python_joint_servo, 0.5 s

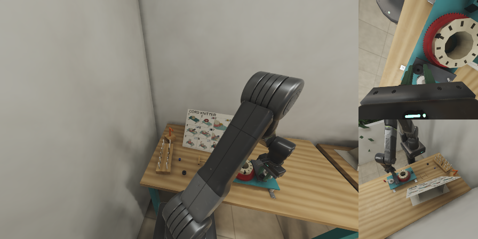R joints 48 42 91 0 47 -163, 332 -407 930, 0 -1 -100, 91 41 0, 26. Torso joints 503. Base. Camera -82 6 1562, 82 8 -57, 10 -100 0
arm.servo_j([0.846, 0.734, 1.584, -0.003, 0.814, -2.842])
arm.gripper.move(0.026)
torso.move(0.503)
base.move(0.000, 0.000, 0.000)

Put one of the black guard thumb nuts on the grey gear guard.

arm.servo_j([0.848, 0.734, 1.586, -0.002, 0.810, -1.800])
arm.gripper.move(0.001)
